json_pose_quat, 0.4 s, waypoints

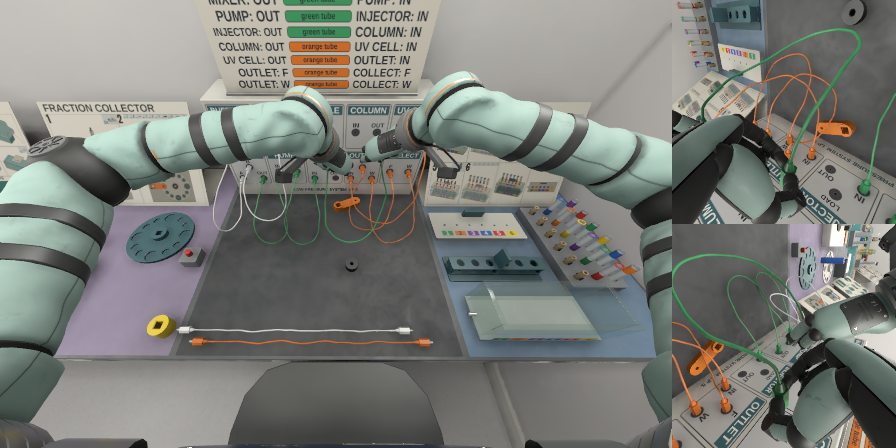R 543 -94 1098, 70 -15 -70, 0 98 -20, 3, tips 15 27 90, 16 48 92, 6 38 53. L 545 17 1071, 71 30 -64, 0 90 43, 3, tips 15 -27 91, 15 -48 92, 5 -38 52. Base. Head 0 46. Camera 124 -1 1392, 62 0 -78, 0 -100 0
{"right": {"position": [0.543, -0.094, 1.098], "rotation": [0.378, -0.038, 0.920, -0.095], "gripper": 0.003, "thumb": [0.015, 0.027, 0.090], "index": [0.016, 0.048, 0.092], "middle": [0.006, 0.038, 0.053]}, "left": {"position": [0.545, 0.017, 1.071], "rotation": [0.375, 0.085, 0.901, 0.202], "gripper": 0.003, "thumb": [0.015, -0.027, 0.091], "index": [0.015, -0.048, 0.092], "middle": [0.005, -0.038, 0.052]}, "base": [0.000, 0.000, 0.000], "head": [0.001, 0.802]}

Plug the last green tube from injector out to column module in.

{"right": {"gripper": 0.000, "thumb": [0.016, 0.043, 0.081], "index": [0.018, 0.034, 0.083]}, "left": {"position": [0.545, 0.016, 1.067], "rotation": [0.373, 0.082, 0.901, 0.205], "gripper": 0.000, "thumb": [0.015, -0.035, 0.087], "index": [0.016, -0.042, 0.089]}}
